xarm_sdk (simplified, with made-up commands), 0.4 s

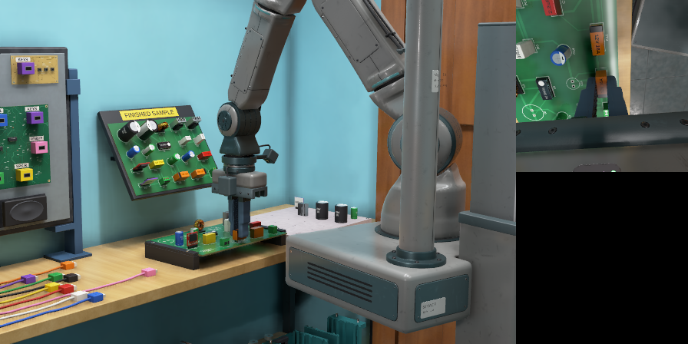R 413 155 41, -1 0 -100, -97 -25 1, 12. Base. Camera -937 1014 407, 82 -55 -15, -56 -83 0
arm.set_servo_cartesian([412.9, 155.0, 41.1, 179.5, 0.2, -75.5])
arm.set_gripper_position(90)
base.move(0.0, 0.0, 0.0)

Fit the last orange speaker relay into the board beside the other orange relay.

arm.set_servo_cartesian([412.8, 155.2, 24.9, 179.5, 0.1, -75.6])
arm.set_gripper_position(3)
base.move(0.2, 0.0, 0.0)
